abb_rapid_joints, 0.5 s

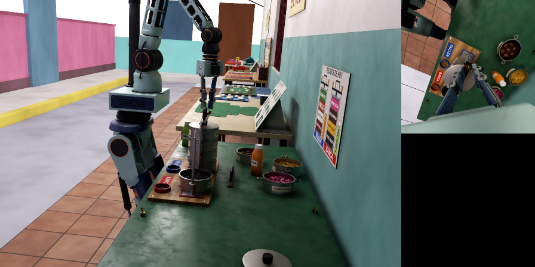R joints 15 6 -11 131 2 43 -160, 328 -143 280, -1 0 -100, 74 68 0, 24. Torso joints 423. Base. Camera 496 -1684 548, -12 96 -25, 99 14 5
MoveAbsJ [14.9,5.7,-11.3,131.5,1.7,43.4,-160.0], vmax, fine, tool0;
g_MoveTo 24.3;
Set_torso [422.8];
Set_base [0.0,0.0,0.0];

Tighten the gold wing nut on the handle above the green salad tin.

MoveAbsJ [15.4,5.7,-10.8,131.4,1.5,43.4,-166.2], vmax, fine, tool0;
Set_base [0.0,-0.1,0.0];
